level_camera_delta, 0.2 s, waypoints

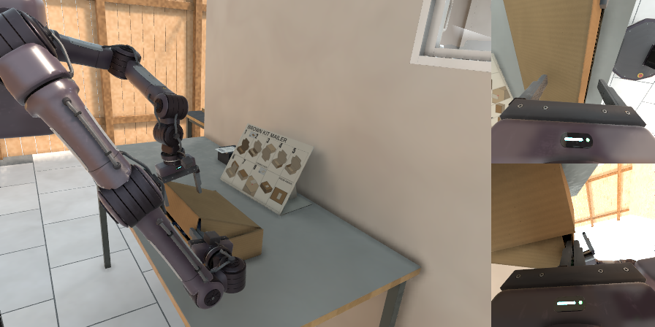R -112 529 855, -53 0 85, -84 -15 -53, 2. L -167 478 982, 18 98 11, -83 21 -52, 100. Base. Camera 1461, 2 34 94, 100 -6 0

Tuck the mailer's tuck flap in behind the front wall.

R501500501499500500498 L500499500500500500500 B500499500
